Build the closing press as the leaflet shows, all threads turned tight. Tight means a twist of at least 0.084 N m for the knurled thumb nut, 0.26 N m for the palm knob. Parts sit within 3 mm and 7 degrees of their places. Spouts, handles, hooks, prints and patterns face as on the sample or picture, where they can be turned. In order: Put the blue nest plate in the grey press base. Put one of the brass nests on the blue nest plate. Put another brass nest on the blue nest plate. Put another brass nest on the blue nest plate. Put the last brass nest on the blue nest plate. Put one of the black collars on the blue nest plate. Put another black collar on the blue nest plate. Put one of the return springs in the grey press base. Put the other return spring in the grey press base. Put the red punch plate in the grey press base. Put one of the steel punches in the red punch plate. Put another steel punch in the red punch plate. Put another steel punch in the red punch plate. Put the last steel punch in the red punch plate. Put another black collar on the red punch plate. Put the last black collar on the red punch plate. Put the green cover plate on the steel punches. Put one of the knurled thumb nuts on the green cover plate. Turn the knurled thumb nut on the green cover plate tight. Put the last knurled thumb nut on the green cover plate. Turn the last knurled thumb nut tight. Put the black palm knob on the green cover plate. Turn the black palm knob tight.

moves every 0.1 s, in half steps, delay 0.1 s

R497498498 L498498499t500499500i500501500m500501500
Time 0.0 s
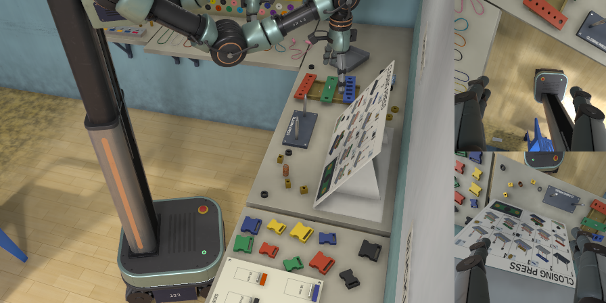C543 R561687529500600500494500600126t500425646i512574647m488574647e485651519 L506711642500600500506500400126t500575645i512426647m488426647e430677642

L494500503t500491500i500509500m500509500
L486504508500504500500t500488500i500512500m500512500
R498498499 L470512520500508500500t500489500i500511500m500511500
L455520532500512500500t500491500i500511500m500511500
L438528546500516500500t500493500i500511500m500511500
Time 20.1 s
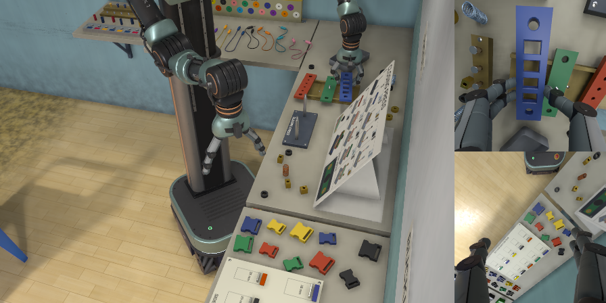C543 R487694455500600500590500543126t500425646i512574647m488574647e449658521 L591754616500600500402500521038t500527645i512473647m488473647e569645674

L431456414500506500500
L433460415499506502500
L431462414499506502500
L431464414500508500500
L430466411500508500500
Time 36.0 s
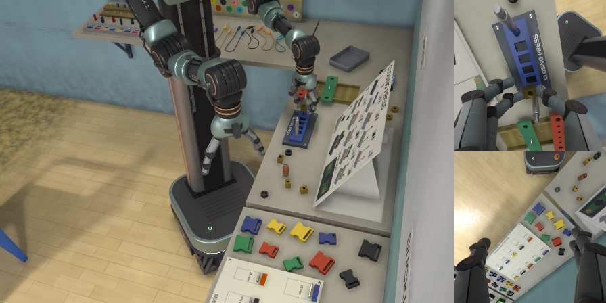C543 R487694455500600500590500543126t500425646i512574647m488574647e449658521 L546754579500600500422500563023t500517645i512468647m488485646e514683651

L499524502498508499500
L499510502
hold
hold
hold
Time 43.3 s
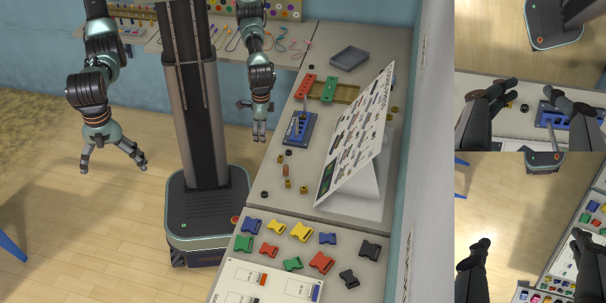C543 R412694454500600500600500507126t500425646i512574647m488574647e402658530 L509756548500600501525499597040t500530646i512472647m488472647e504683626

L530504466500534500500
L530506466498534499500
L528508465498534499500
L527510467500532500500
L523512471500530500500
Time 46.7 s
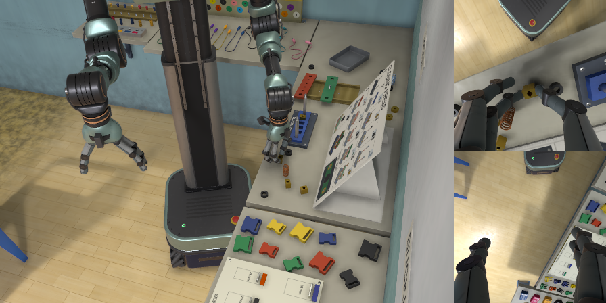C543 R412694454500600500600500507126t500425646i512574647m488574647e402658530 L521768533500600500569500573023t500516645i512467647m488484647e515686610

hold
L499496502
L499486502500498500500
L502474501500492500500
L511462501500480500500
L520454504500468500500
L530454508500462500500
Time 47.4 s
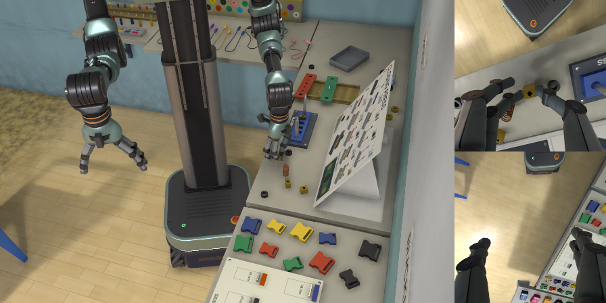C543 R412694454500600500600500507126t500425646i512574647m488574647e402658530 L522764533500600500564500577023t500516645i512467647m488484647e517686611

L538462510500462500500
L543468513500462500500
L546472516500462500500
L546478521500462500500
L545482525500462500500
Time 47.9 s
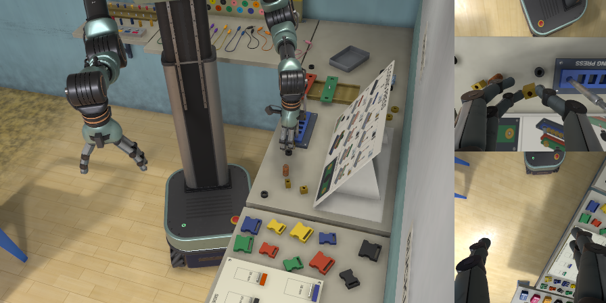C543 R412694454500600500600500507126t500425646i512574647m488574647e402658530 L532754536500600500534500594023t500516645i512467647m488484647e530682614

L543484530500462500500
L542486535500460500500
L539490542500462500500
L532492545500462500500
L523496549500462500500
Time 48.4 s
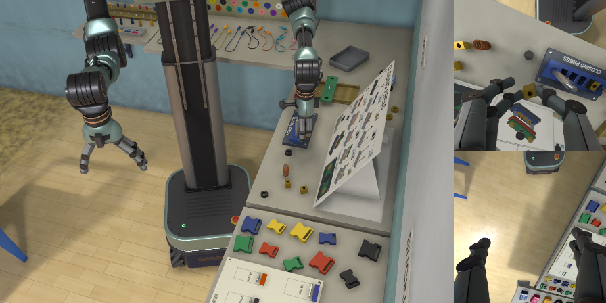C543 R412694454500600500600500507126t500425646i512574647m488574647e402658530 L544751544500600500500500600023t500516645i512467647m488484647e546673621

L517498553500462500500
L510500556500462500500
L504502555500462500500
L497506555500460500500
L492508555500460500500
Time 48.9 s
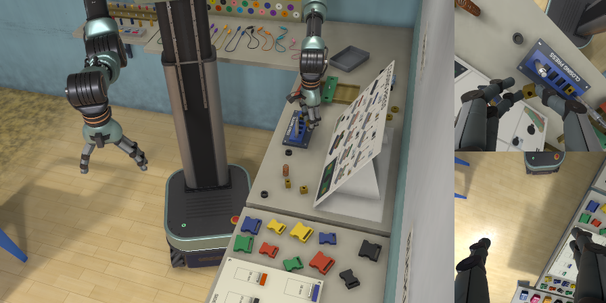C543 R412694454500600500600500507126t500425646i512574647m488574647e402658530 L548751557499600500466499594023t500516645i512467647m488484647e556661630

L486510554500462500500
L484514553500462500500
L481518547500462500500
L482522540501464498500
L485522526501474498500
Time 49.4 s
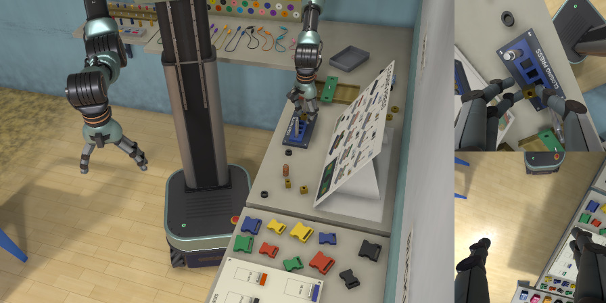C543 R412694454500600500600500507126t500425646i512574647m488574647e402658530 L545755570499600500436499576023t500516645i512467647m488484647e556656638

L491518516500482500500
L495510504
hold
hold
hold
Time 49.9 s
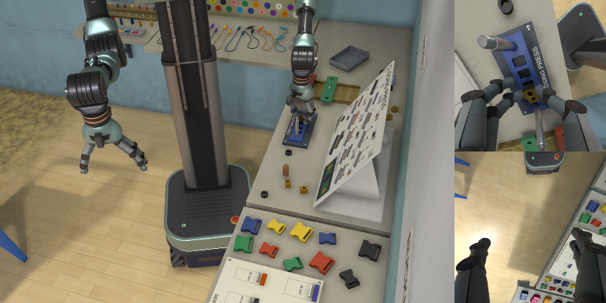C543 R412694454500600500600500507126t500425646i512574647m488574647e402658530 L543759574499600500425499567023t500516645i512467647m488484647e551658640

hold
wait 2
L501502503500502496500
L501508503499504493500
L499510502
L499512502
